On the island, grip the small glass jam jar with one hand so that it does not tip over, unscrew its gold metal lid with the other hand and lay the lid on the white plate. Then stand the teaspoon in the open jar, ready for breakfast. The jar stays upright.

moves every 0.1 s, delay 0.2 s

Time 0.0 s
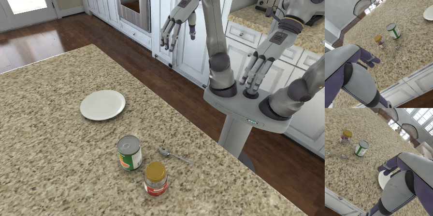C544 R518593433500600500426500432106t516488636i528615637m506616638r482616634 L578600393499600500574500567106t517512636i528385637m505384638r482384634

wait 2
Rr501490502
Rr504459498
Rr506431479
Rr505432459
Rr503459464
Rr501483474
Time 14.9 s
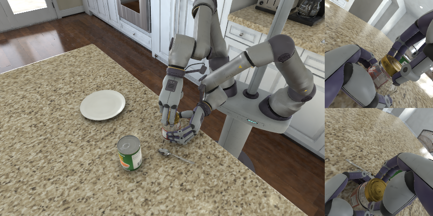C544 R509641382499600500473500404053t514517637i526585638m505586638r489528570 L508654382404524487487500599059t516489637i526414638m505413638r485410633

R500502499501462499500
R500502499500456499500
R500501500500455498500t500520497i500491499m500491498
R500501499500460498500t500503500i500498500m500499500
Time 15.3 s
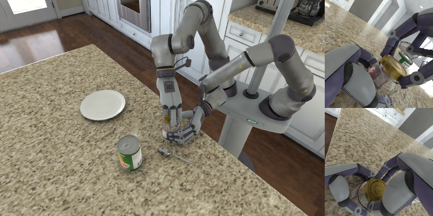C544 R509641382499600500526500403053t516517637i526585638m505586638r489528570 L508654381404524487487500599059t517489637i526414638m505413638r485410633

R500501499500469499500t500499500i500501500m500501500
R500502500501484499500t499499500i500502500m500502500
R500502500501495499500t498499500i500502500m500503500
Rt498499500i500502500m500503500
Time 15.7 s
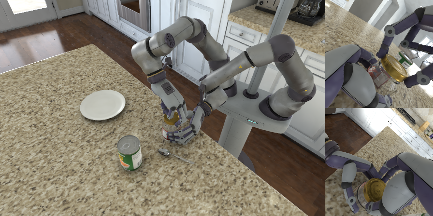C544 R509641382499600499570500429056t518514637i526586638m505587638r489528570 L508654381404524487487500599059t517489637i526414638m506413638r485410633

R501500500t499493500i501507500m500507500r500500506
Ri501506500m500505500r500501510
Rt500496500m500503500r500501510
Rt500500499r500502510
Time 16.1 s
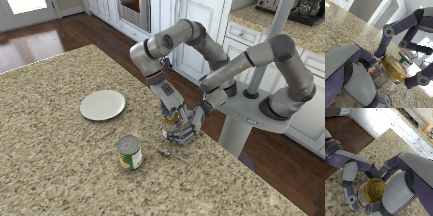C544 R509641382500600500571500430066t516510637i526591638m505592638r489528573 L508654382404524487487500599059t516489637i526414638m505413638r485410633

Rt500502500r500502508
Rr500502506
hold
R500500500500505500500
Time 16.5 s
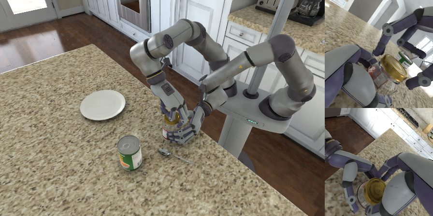C544 R509641382500600500571500430069t516509637i526594638m505594638r489530586 L508654382404524487487500599059t516489637i526414638m506413638r485410633

R500500500500518500500r500500501
R500499500500531500500
R500499500500540500500
R500500500500543501500
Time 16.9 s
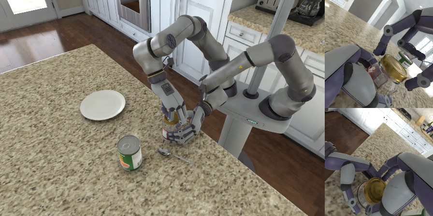C544 R509641382500600500558500418068t516509637i526594638m506594638r489531588 L508654382404524487487500599059t516489637i526414638m505413638r485410633

R500500500500540501500
R500499500499536501500
R499499500499535501500
R500499499499534501500
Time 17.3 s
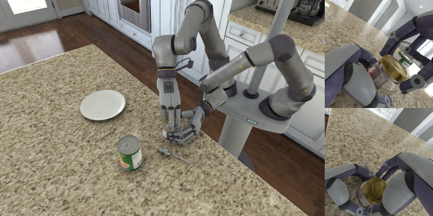C544 R509642382501600501501501400068t516509637i526594638m506594638r489531588 L508654382404524487487500599059t516489637i526414638m505413638r485410633

R500499499499533501500
R500499499499533502500
R500499499499536502500
R500499499499540501500
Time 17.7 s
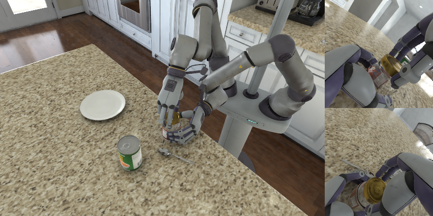C544 R509641382501600500453501412068t516509637i526594638m506594638r489531588 L508654382404524487487500599059t516489637i526414638m506413638r485410633

R500499499499544501500
R500500499500548501500
R500500500500551500500 Lt501468494i499516498r500504500
R500500500500552500500i500499500
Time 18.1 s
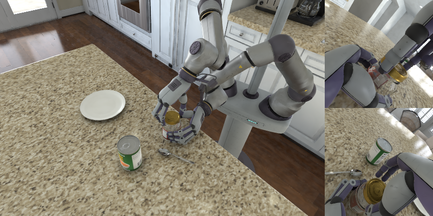C544 R509641382501600499411500455068t516509637i526594638m505594638r489531588 L508654382404524487487500599059t516489637i526414638m506413638r485410633

R501500500501547500500t500504500i500495500m500495500
R502501500502540500500
R502501500501526500500t500504500i500495500m500495500
R501501500501511500500t500504500i500495500m500495500
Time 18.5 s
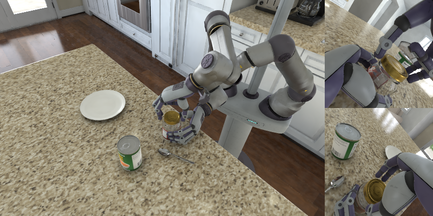C544 R509641382500600499403501525064t517511637i526591638m506591638r489531588 L508654382404524487487500599059t517489637i526414638m506413638r485410634

Rt500504500i500495500m500495500
Rt500504500i500495500m500501500
Rt500506499i500497499m500497499r500500499
Rt501518498i499492499m500491498r500499495
R501500500t502529494i499486497m500485496
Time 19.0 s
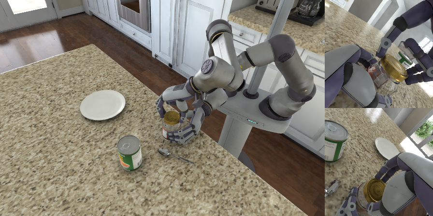C544 R509641382500600500409500541056t517514637i526586638m505588638r489531588 L508654382404524487487500599059t517489637i526414638m505413638r485410634

Rt502529494i499485498m500485496r500499495
R500500500500492500500t502531493i499483497m500483495r500499495
R499499500500478500500t502530493r500499495
R499499500500466500500i499483497m500483496r500499495
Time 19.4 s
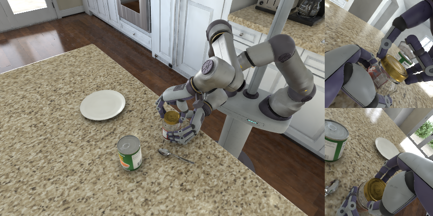C544 R509641382500600500408500539053t517517637i526586638m506586638r489530582 L508654382404524487487500599059t517489637i526414638m505413638r485410634

R499500500500458500500t501530493r500499495
R499500500500454500500m500484496r500499495
R499500500500450500500r500500495
R499500500500450500500r500500495
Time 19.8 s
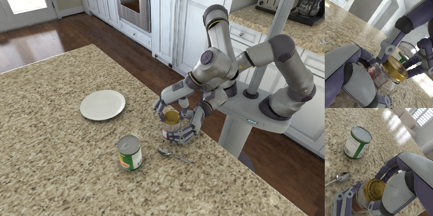C544 R509641382500600501401500487052t517516637i526585638m505585638r489528576 L508654382404524487487500599059t517489637i526414638m505413638r485410634

R500501501500452499500
R500501500499457499500
R499501500499462499500
R499501501500466499500
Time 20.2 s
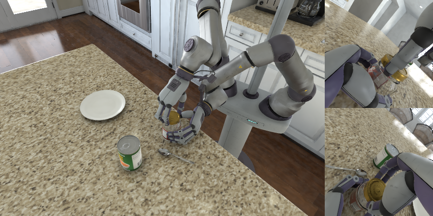C544 R509641382500600501434501425052t518516637i526584638m506585638r489528571 L508654382404524487487500599059t517489637i526414638m506413638r485410634

R499502501500467499500
R500502500500467499500t499531493
R500502500501466499500
R500501500501465499500
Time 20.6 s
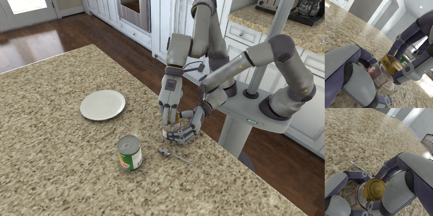C544 R509640382500600500479500402052t518516637i526585638m506585638r489528570 L508654382404524487487500599059t517489637i526414638m505413638r485410634

R500501499500459499500
R500501499500453499500
R500501500500456499500
R500501500500463499500
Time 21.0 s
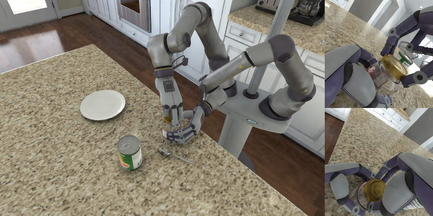C544 R509640382499600500534500406052t517516637i526584638m506585638r489528570 L508654382404524487487500599059t517489637i526414638m505413638r485410634

R500499500501478499500
R499497500
R500495500
R500495500
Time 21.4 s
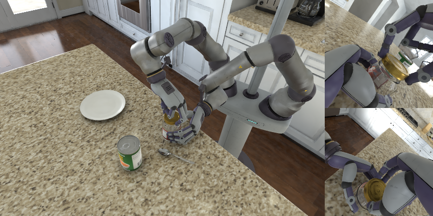C544 R509640382500600500571500430052t517516637i526584638m505585638r489528570 L508654382404524487487500599059t517489637i526414638m505413638r485410634

R500496500500500500500
hold
hold
hold
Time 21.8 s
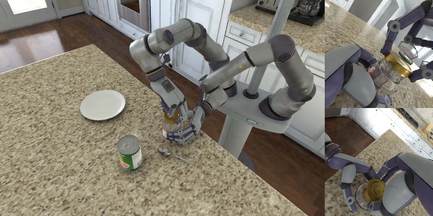C544 R509638382500600500572500430052t516516637i526584638m506586638r489528570 L508654382404524487487500599059t517489637i526414638m506413638r485410634

R498491501500501500500
R494482503500503500500
R483481509500509500500
R470486516500515500500 L500498499
R460492520500519500500 L500490497
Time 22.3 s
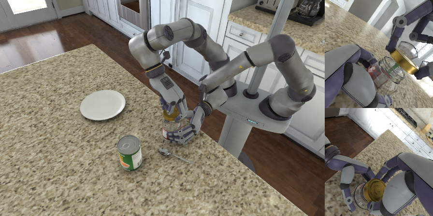C544 R508634383500600500570500429052t516516637i526584638m505586638r489528570 L508654382404524487487500599059t517489637i526414638m505413638r485410634

R455498522500522500500 L500480492500501500500
R453504523500523500500 L501479476500503500500
R452508523500523500500 L502482458501505500500
R452513521500523500500 L501488446501506499500
